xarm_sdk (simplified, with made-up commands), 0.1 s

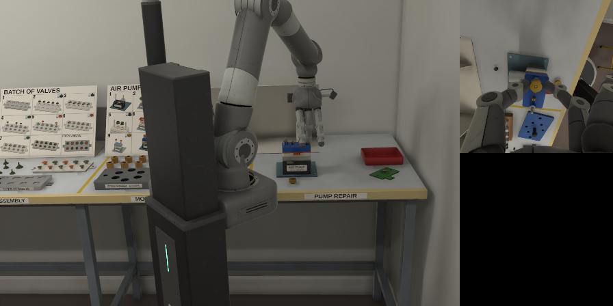R 489 175 941, 0 0 -100, -56 -83 0, 26, tips 0 -25 176, 30 125 157, 0 24 178, -30 124 157. Base. Camera -695 -1168 1521, 51 79 -33, 83 -56 -5
arm.set_servo_cartesian([489.4, 174.5, 941.2, 179.9, 0.3, -34.0])
arm.set_gripper_position(145)
arm.move_thumb(0.0, -25.3, 175.9)
arm.move_index(30.3, 124.6, 157.1)
arm.move_middle(0.0, 23.9, 177.7)
arm.move_ring(-30.3, 124.5, 157.2)
base.move(0.0, 0.0, 0.0)

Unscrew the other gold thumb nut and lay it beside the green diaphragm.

arm.set_servo_cartesian([489.5, 174.4, 941.2, 179.9, 0.0, -42.6])
arm.set_gripper_position(118)
arm.move_thumb(0.0, -24.9, 175.9)
arm.move_index(30.3, 124.5, 157.3)
arm.move_middle(0.0, 19.9, 177.7)
arm.move_ring(-30.3, 125.3, 156.8)
base.move(0.2, 0.0, 0.0)
